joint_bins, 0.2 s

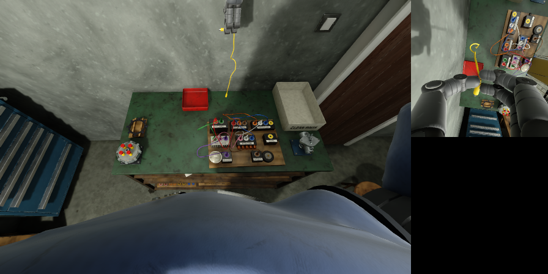R joints 120 19 -124 85 -69 30 -34, 877 -107 1336, 0 1 -100, -99 -13 0, 0, tips 0 -11 159, 15 8 160, -15 11 161. Torso joints 942. Base. Head 0 62. Camera 124 -5 1738, 46 0 -89, 0 -100 0

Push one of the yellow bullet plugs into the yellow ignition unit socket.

127 128 128 129 129 126 131 0 128 128 128 128 128 128 128 128 128 128 128 128 128 128 128
